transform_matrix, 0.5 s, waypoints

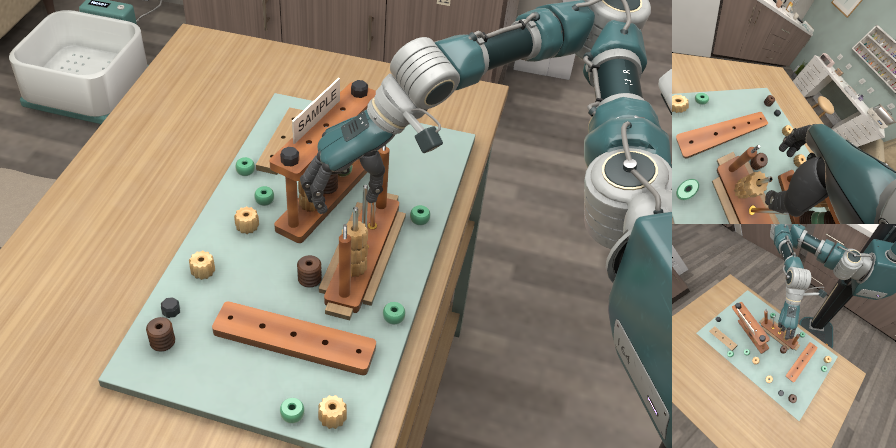R 361 -379 188, 1 0 -100, 100 -1 1, 58, tips 15 10 125, 24 84 125, 6 83 125, -10 40 66, -21 39 59. Base. Camera 553 494 1064, -14 -68 -72, -98 20 0
matrix: 0.011 1.000 0.007 0.361 1.000 -0.011 -0.002 -0.379 -0.002 0.007 -1.000 0.188; gripper: 0.058; thumb: 0.015 0.010 0.125; index: 0.024 0.084 0.125; middle: 0.006 0.083 0.125; ring: -0.010 0.040 0.066; little: -0.021 0.039 0.059
base: 0.000 0.000 0.000

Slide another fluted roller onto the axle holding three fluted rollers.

matrix: -0.010 1.000 0.005 0.466 1.000 0.010 -0.003 -0.404 -0.003 0.005 -1.000 0.172; gripper: 0.059; middle: 0.006 0.084 0.125; ring: -0.010 0.041 0.065
